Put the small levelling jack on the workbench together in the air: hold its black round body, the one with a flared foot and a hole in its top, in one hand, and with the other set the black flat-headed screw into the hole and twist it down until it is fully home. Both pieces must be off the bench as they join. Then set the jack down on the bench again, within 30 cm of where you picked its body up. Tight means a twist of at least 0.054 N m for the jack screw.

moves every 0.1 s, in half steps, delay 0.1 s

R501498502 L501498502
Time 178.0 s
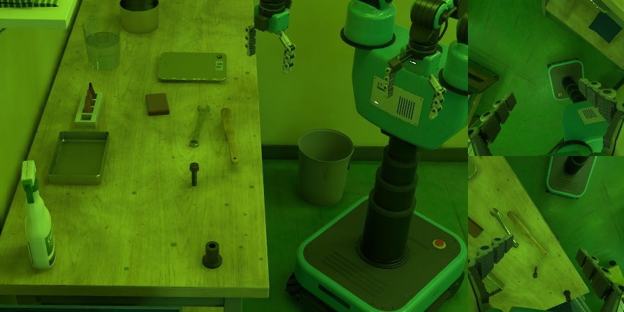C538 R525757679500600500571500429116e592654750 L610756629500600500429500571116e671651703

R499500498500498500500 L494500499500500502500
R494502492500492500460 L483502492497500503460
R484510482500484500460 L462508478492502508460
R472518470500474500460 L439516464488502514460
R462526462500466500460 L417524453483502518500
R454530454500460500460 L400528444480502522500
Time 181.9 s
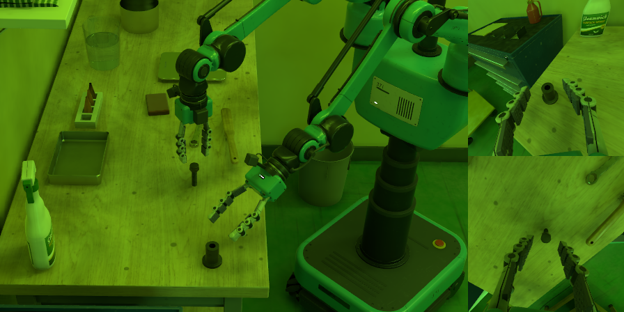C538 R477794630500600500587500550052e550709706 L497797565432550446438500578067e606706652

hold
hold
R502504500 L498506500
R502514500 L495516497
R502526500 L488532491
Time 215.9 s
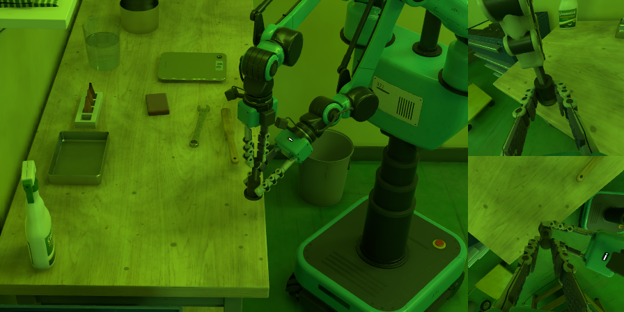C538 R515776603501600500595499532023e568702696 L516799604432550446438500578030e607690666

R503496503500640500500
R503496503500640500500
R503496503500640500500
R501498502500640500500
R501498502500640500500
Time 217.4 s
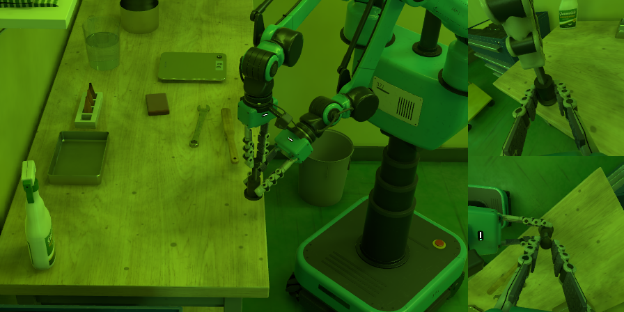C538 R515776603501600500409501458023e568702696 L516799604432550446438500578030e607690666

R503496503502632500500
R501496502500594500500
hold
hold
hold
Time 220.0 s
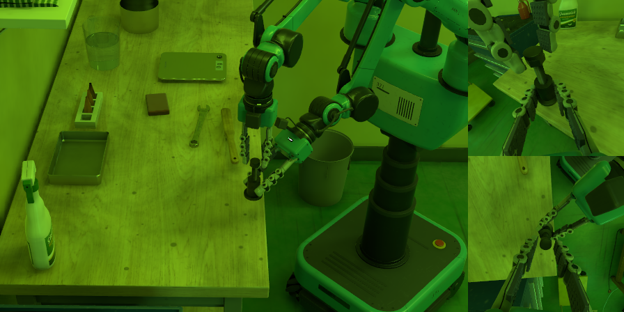C538 R515777603501600500600499501034e568703696 L516799604432550446438500578030e607690666

R501496502498360500500
R501496504500360500500
R501496502500360500500
R501496502500360500500
R503496503498360500500
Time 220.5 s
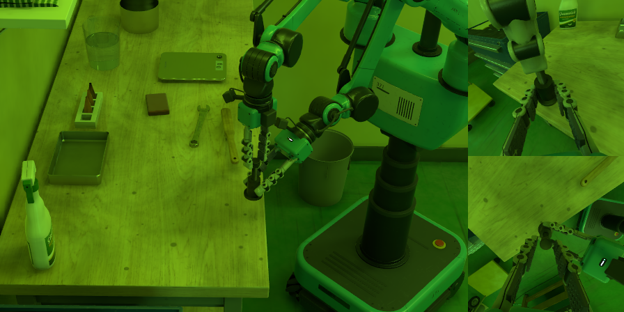C538 R515777603501600501559499581034e568703696 L516799604432550446438500578030e607690666

R503496503498360500500
R503496503498360500500
R501496502500360500500
R501496502500360500500
R501498502500368500486
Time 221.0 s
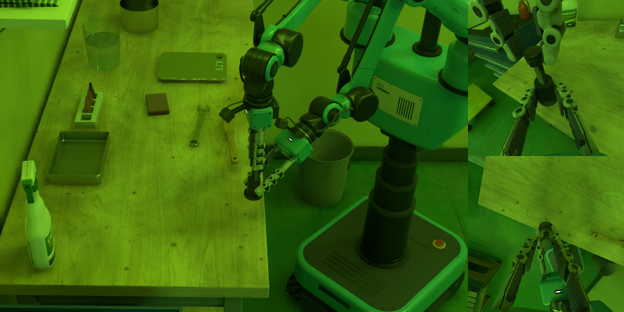C538 R515777603501600501450500587034e568703696 L516799604432550446438500578030e607690666

R501498502498408500500
R501496502498460500500
R501496502500532500500
R501496502500588500500
R501496502500624500500
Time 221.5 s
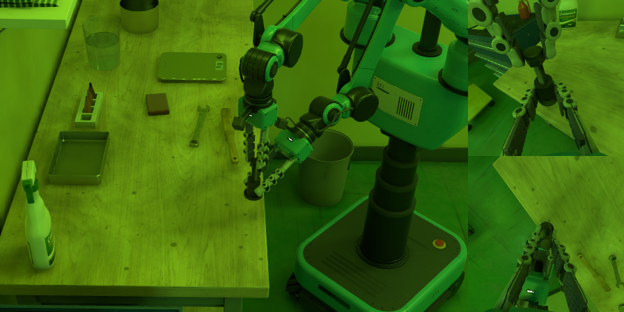C538 R515777603501600501443500582024e568703696 L516799604432550446438500578030e607690666

R501496502500638500500
R501496502502640500500
R501496502502640500500
R501496502502640500500
R503496503502640500500
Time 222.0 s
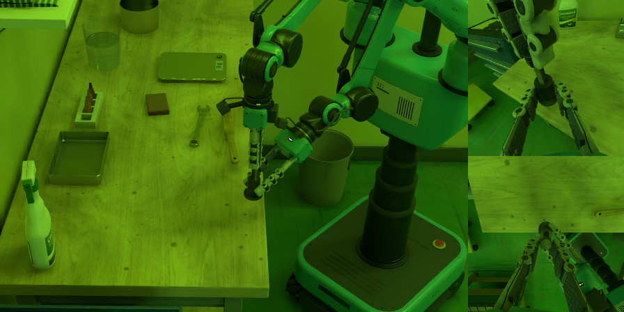C538 R515777603501600500541500591024e568703696 L516799604432550446438500578030e607690666

R503496505502640500500
R503496505502640500500
R501496502502640500500
R501496502500640500500
R501496502500640500500
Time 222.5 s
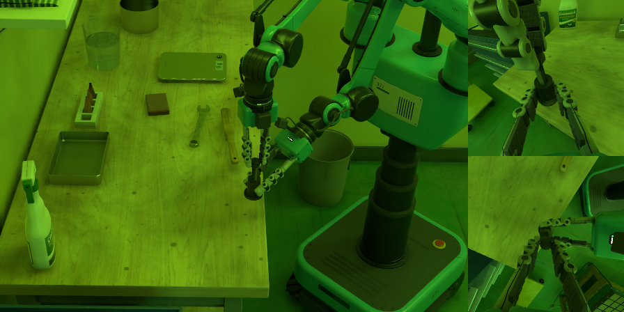C538 R515777603500600500599500511024e568703696 L516799604432550446438500578030e607690666

R503496503500640500500
R503496503500640500500
R503496503500640500500
R503496503500640500500
R501496502500640500500
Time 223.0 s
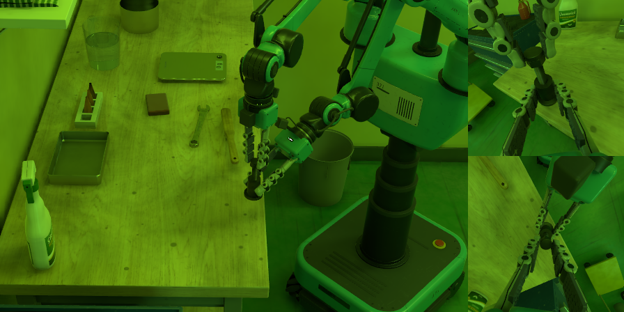C538 R515777603500600500559500420024e568702696 L516799604432550446438500578030e607690666

R501496502500640498500
R501496502500640498500
R503496503500642500500
R503496503502642500500
R503496503502640500500
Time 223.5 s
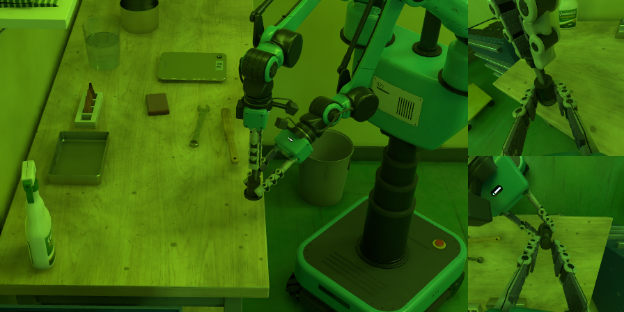C538 R515777603500600500460500408024e568702696 L516799604432550446438499578030e607690666

R503496503500640500500
R501496502500640500500
R501496502500640500500
R501496502500640500500
R503496503500632500500
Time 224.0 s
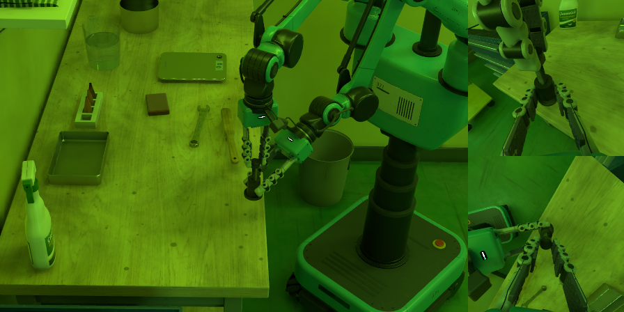C538 R515777603500600500401500488024e568702696 L516799604432550446438500578030e607690666

R503496503500594500500
R503496503500550500500
hold
hold
hold
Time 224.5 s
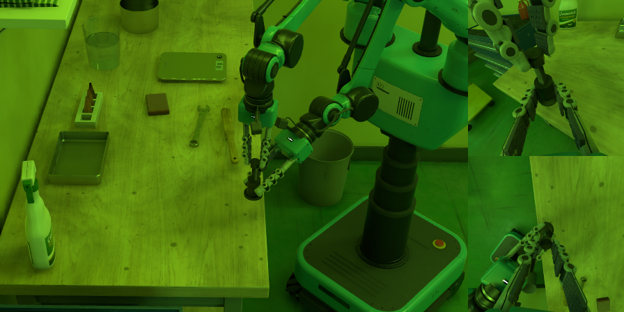C538 R515777603500600501405500530024e568702696 L516799604432550446438500578030e607690666

R501494502500498498510
R501494502500490498500
R501494502500452500500
R501496502498410500500
R501496502498376500500
R501496502498364500500
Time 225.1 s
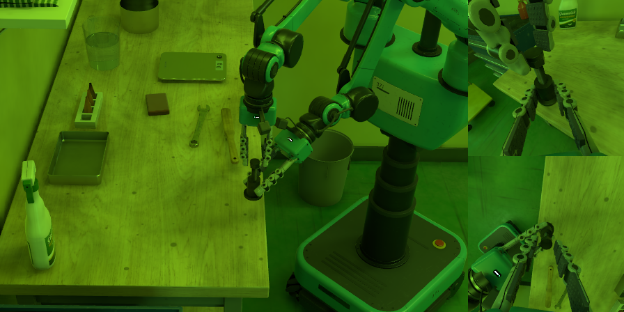C538 R515777603500600500401501488034e568702696 L516799604432550446438500578030e607690666

R501496502500360500500
R501496502500360500500
R501496502500360500500
R501496502500360498500
R501496502499360498500
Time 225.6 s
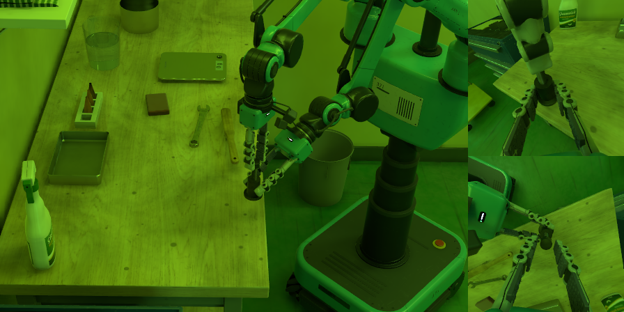C538 R515777603501600501470501405034e568703696 L516799604432550446438500578030e607690666

R501496502498360500500
R501496502498360500500
R503496503500358500500
R503496503500358500500
R501498502500360500500
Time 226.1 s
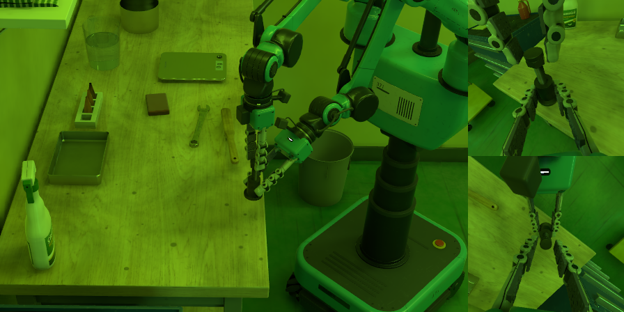C538 R515777603501600501560500420034e568703696 L516799604432550446438500578030e607690666

R501498502498360500500
R501496502498360500500
R501496502498360500500
R501496502500360500500
R501496502500360500500
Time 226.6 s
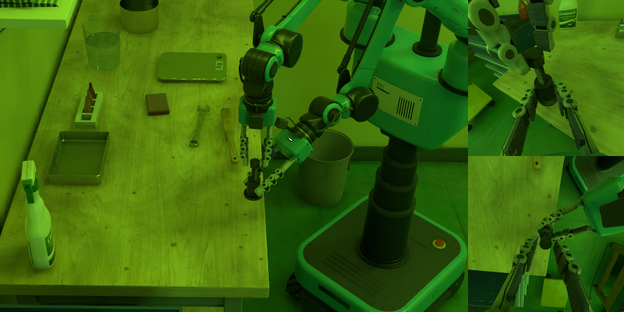C538 R515777603501600501598499522034e568703696 L516799604432550446438500578030e607690666

R503496503500360500500
R503496503498360500500
R503496503498360500500
R501496502498360500500
R501496502498360500500
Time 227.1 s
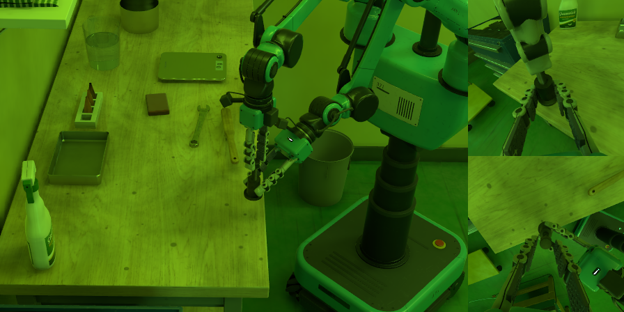C538 R515777603501600500540499592034e568703696 L516799604432550446438500578030e607690666

R501496502498360500500
R501496504500360500500
R501496504500360500500
R501496502500366500486
R501496502498406500500
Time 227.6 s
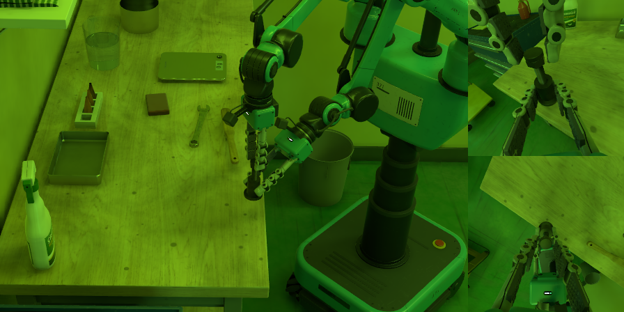C538 R515777603501600501435500576031e568703696 L516799604432550446438500578030e607690666

R501496502498458500500
R501496502500532500500
R501496502500588500500
R501498502502626500500
R501498502500638502500
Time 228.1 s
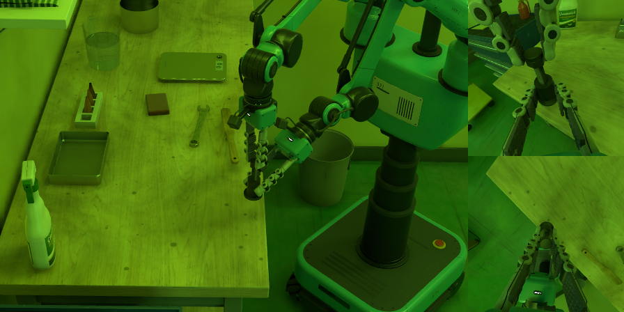C538 R515777603501600500469500595023e568703696 L516799604432550446438500578030e607690666

R503496503501640502500
R503496503501640502500
R503496503502640500500
R501498502502640500500
R501498502500640500500
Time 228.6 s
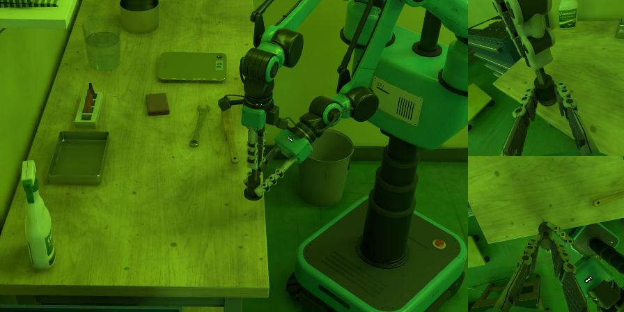C538 R515777603500600500558500581023e568702696 L516799604432550446438500578030e607690666

R501498502500640500500
R501496504500640500500
R503496505502640500500
R503496503502640500500
R503498503502640500500
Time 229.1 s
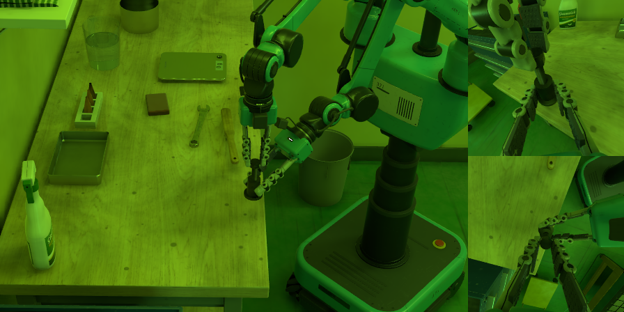C538 R515777603500600500600500491023e568702696 L516799604432550446438500578030e607690666

R501498502500640500500
R501498502500640500500
R501496502500640500500
R503496503500640500500
R503496503500640500500
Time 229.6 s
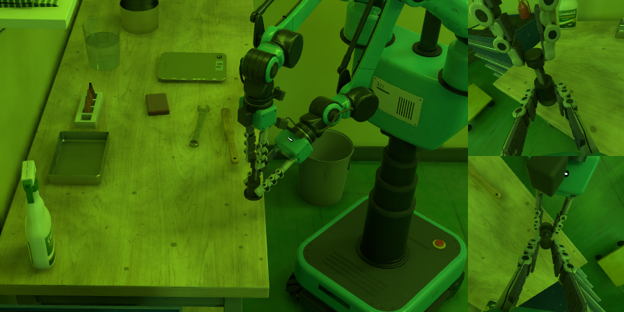C538 R515777603500600500542500409023e568703696 L516799604432550446438500578030e607690666

R503496503500640500500
R503498503500640500500
R501498502500640500500
R501498502500640500500
R501496502500642500500
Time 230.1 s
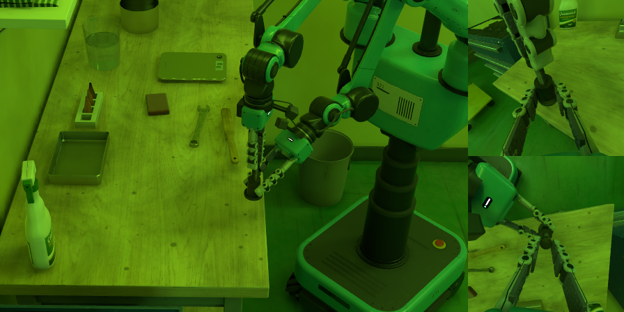C538 R515777603500600500443500418023e568702696 L516799604432550446438499578030e607690666

R503496503500642498500
R503496503500640498500
R503496503500640498500
R503496503502632500500
R501496502502594500500
